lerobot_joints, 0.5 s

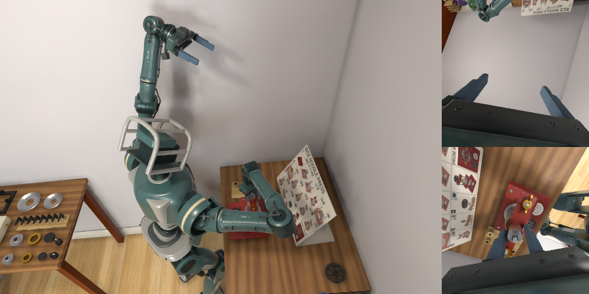R joints 121 58 -118 132 -79 79 164, 334 -213 1010, 0 0 -100, -100 8 0, 36. L joints 165 -12 127 22 114 106 156, 346 19 1669, 33 -86 -39, 91 40 -10, 110. Torso joints 414. Base. Camera -203 -772 2212, 39 55 -73, 74 -66 -10
{"right_j1.pos": 120.7, "right_j2.pos": 57.5, "right_j3.pos": -117.9, "right_j4.pos": 131.8, "right_j5.pos": -78.7, "right_j6.pos": 78.6, "right_j7.pos": 163.9, "right_grip.pos": 33, "left_j1.pos": 164.6, "left_j2.pos": -11.8, "left_j3.pos": 127.5, "left_j4.pos": 22.5, "left_j5.pos": 113.6, "left_j6.pos": 105.7, "left_j7.pos": 155.8, "left_grip.pos": 100, "t1.pos": 413.8, "forward.pos": 0.0, "left.pos": 0.0, "turn_left.pos": 0.0}

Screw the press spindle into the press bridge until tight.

{"right_j1.pos": 118.0, "right_j2.pos": 58.1, "right_j3.pos": -115.1, "right_j4.pos": 131.5, "right_j5.pos": -79.2, "right_j6.pos": 80.1, "right_j7.pos": 105.9, "right_grip.pos": 33, "left_j1.pos": 164.9, "left_j2.pos": -12.2, "left_j3.pos": 127.4, "left_j4.pos": 23.5, "left_j5.pos": 113.5, "left_j6.pos": 105.9, "left_j7.pos": 155.3, "left_grip.pos": 100, "t1.pos": 414.6, "forward.pos": 0.0, "left.pos": 0.1, "turn_left.pos": 0.0}
